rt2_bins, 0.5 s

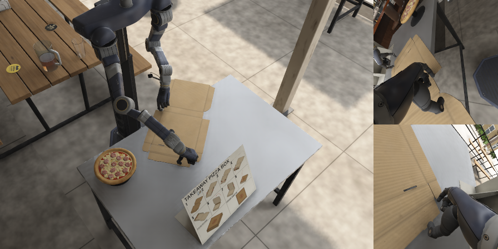R 655 -224 862, 3 -20 -98, 57 81 -14, 40, tips 15 9 116, 15 85 117, 6 43 75, -10 40 66, -22 39 60. L 273 5 863, 8 18 -98, -37 92 14, 40, tips 15 -9 116, 15 -84 116, 6 -44 74, -10 -40 66, -21 -39 60. Base. Camera 1205 -977 2389, -37 49 -79, 77 64 4

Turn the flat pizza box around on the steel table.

0 114 116 128 129 128 133 149 128 128 128 128 127 127 128 128 128 128 128 128 128 128 128 142 167 128 128 129 130 148 128 128 128 128 128 128 128 128 128 128 128 128 128 128 128 128 128 128
